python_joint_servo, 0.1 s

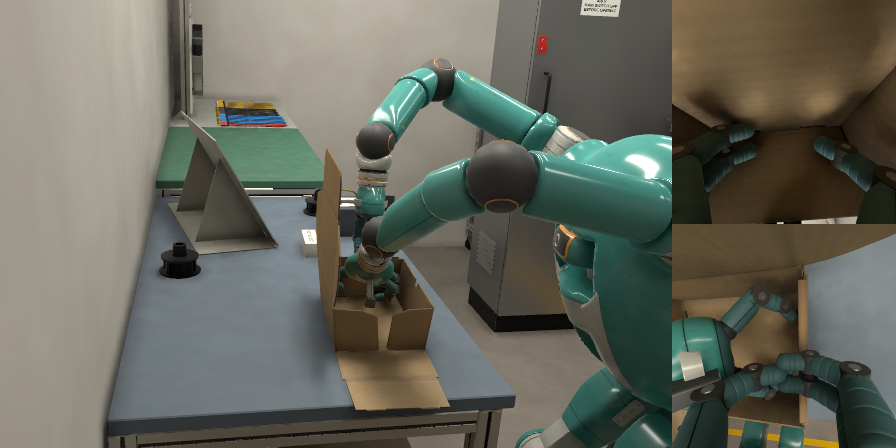R joints 139 63 -111 104 -64 59 -34, 514 -104 85, 4 18 -98, 6 -98 -18, 0, tips 0 -6 127, 12 1 128, -12 1 126. L joints 131 41 -117 93 -26 17 25, 524 -104 24, 5 -69 -72, 99 -4 10, 59, tips 0 39 137, 12 -38 138, -12 -35 138. Torso joints 371. Base. Camera 696 1137 566, -9 -95 -31, -100 8 5
right.servo_j([2.434, 1.091, -1.931, 1.813, -1.122, 1.030, -0.597])
right.gripper.move(0.000)
right.move_thumb(0.000, -0.006, 0.127)
right.move_index(0.012, 0.001, 0.128)
right.move_middle(-0.012, 0.001, 0.126)
left.servo_j([2.288, 0.718, -2.040, 1.630, -0.450, 0.292, 0.432])
left.gripper.move(0.059)
left.move_thumb(0.000, 0.039, 0.137)
left.move_index(0.012, -0.038, 0.138)
left.move_middle(-0.012, -0.035, 0.138)
torso.move(0.371)
base.move(0.000, 0.000, 0.000)

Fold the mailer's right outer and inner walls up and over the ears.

right.servo_j([2.399, 1.080, -1.942, 1.807, -1.137, 0.999, -0.603])
right.move_thumb(0.000, -0.006, 0.128)
right.move_index(0.012, 0.004, 0.130)
right.move_middle(-0.012, 0.004, 0.130)
left.servo_j([2.278, 0.705, -2.045, 1.628, -0.455, 0.273, 0.430])
left.gripper.move(0.066)
left.move_index(0.012, -0.053, 0.141)
left.move_middle(-0.012, -0.036, 0.139)
torso.move(0.370)
